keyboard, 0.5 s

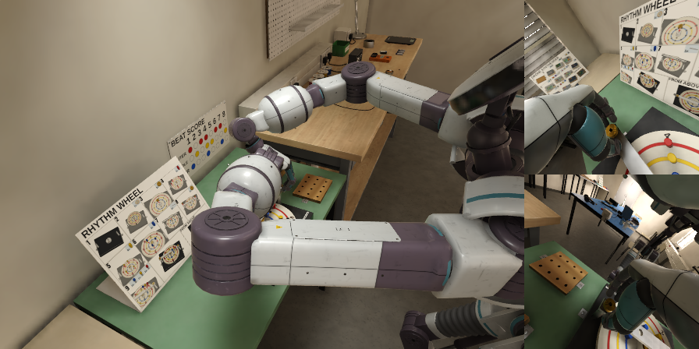R 30 784 998, 1 100 0, 94 -1 -35, 36, tips 21 30 154, 34 86 154, 9 87 154. L -105 787 737, 0 100 0, 70 0 72, 36, tips 21 -29 153, 33 -86 155, 9 -86 154. Base. Camera 923, -2 60 80, 100 4 0

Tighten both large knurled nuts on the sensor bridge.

R> x17 thumb 0 9 0 index 0 -9 1 middle 0 -8 1 L> q1 x16 thumb 0 -7 0 index 0 9 0 middle 0 8 0
